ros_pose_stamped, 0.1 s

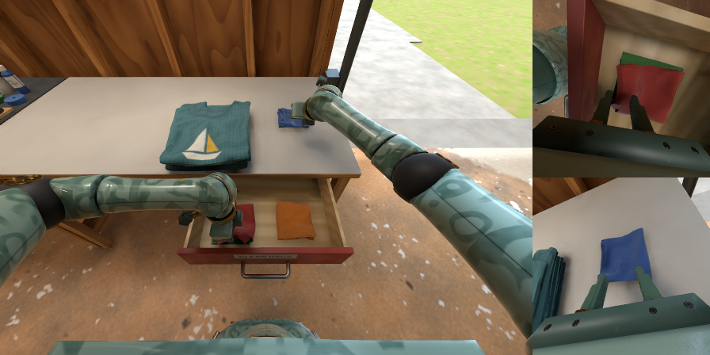R 790 -125 886, 73 15 -66, 9 -99 -13, 49. L 389 105 764, 2 -1 -100, 100 0 2, 31. Base. Head 0 52. Camera 171 0 1297, 62 0 -78, 0 -100 0
right_pose: {position: {x: 0.7905, y: -0.1248, z: 0.8861}, orientation: {x: -0.912, y: -0.014, z: -0.402, w: 0.078}}
right_gripper: {position: 0.0492}
left_pose: {position: {x: 0.3887, y: 0.1049, z: 0.7641}, orientation: {x: 0.707, y: 0.707, z: 0.002, w: 0.010}}
left_gripper: {position: 0.0306}
base: {forward: 0.0000, left: 0.0000, turn_left: 0.000}
head: {pan: -0.001, tilt: 0.900}

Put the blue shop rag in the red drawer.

right_pose: {position: {x: 0.7905, y: -0.1250, z: 0.8861}, orientation: {x: -0.912, y: -0.014, z: -0.402, w: 0.079}}
left_pose: {position: {x: 0.3884, y: 0.1049, z: 0.7916}, orientation: {x: 0.707, y: 0.707, z: -0.002, w: 0.005}}
left_gripper: {position: 0.0309}
